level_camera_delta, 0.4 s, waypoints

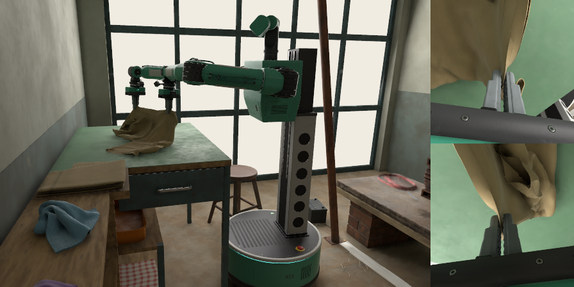R -477 261 1895, -4 100 -2, -69 -4 -72, 5. L -253 258 1724, -4 100 -3, 69 5 73, 5. Base. Camera 1225, 0 25 97, 100 -1 0

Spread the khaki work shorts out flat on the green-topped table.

R540437494496517504502 L498438451496518503501 B500500500
